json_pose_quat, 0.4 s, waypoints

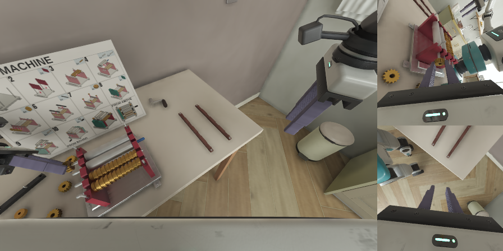R 360 -270 218, 0 -1 -100, 88 -48 0, 37. L 282 369 95, -12 -93 -35, -41 -28 87, 29. Base. Head 0 53. Camera 144 0 493, 60 0 -80, 0 -100 0
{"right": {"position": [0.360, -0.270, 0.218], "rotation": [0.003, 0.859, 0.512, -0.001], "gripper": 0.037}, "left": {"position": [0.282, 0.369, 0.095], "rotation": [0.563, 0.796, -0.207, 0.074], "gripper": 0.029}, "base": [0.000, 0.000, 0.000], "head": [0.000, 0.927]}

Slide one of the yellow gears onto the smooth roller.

{"right": {"position": [0.360, -0.269, 0.218]}, "left": {"position": [0.296, 0.349, 0.095], "rotation": [0.565, 0.796, -0.206, 0.076], "gripper": 0.000}, "head": [-0.002, 0.926]}
